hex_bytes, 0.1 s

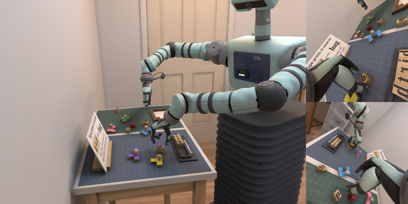R -38 374 1107, 0 100 -1, -18 -1 -98, 26, tips 13 13 105, 13 66 106, 5 36 62. L 14 453 862, 0 100 -1, 93 -1 -36, 26, tips 13 -13 104, 13 -66 105, 5 -37 62. Base. Camera 497, -1 31 95, 100 4 0

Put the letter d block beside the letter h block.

800800800800800800AB78008008008008008008008008007F97FE837800800800BBD7FF7D6800800821800800800800800800800
